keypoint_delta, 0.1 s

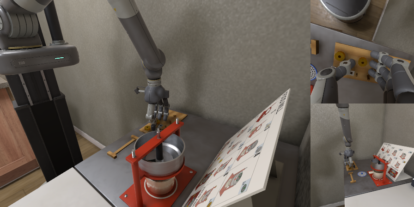R -11 392 697, 1 100 3, 43 -3 90, 40, tips 0 -32 175, 30 31 178, 0 31 178, -30 30 178. Base. Camera 426, -2 41 91, 100 5 0

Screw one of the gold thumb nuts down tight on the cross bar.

R499502501506500510496501488t500503500i500499500m500499500r500498500 B500500500
